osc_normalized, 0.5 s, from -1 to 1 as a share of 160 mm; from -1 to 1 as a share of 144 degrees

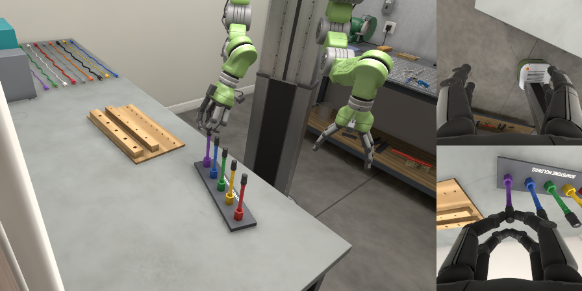R 561 -24 170, 39 -18 -90, 45 89 1, 7, tips 17 -10 145, 18 13 145, -18 5 145, -18 -5 145. L 449 377 180, 0 0 -100, 0 -100 0, 126, tips 18 74 147, 18 -74 147, -18 -74 147, -18 74 147. Base. Camera 1311 424 670, -74 -39 -54, -51 86 8

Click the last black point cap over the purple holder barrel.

[0.007, 0.002, 0.080, 0.000, 0.000, 0.000, 1.00, -0.005, -0.109, 0.067, 0.000, 0.158, 0.109, 0.000, 0.148, 0.117, 0.000, -0.148, 0.118, 0.005, 0.000, -0.003, 0.000, 0.000, 0.000, -1.00, 0.000, 0.000, 0.000, 0.000, 0.000, 0.000, 0.000, 0.000, 0.000, 0.000, 0.000, 0.000, 0.000, 0.000, 0.000]
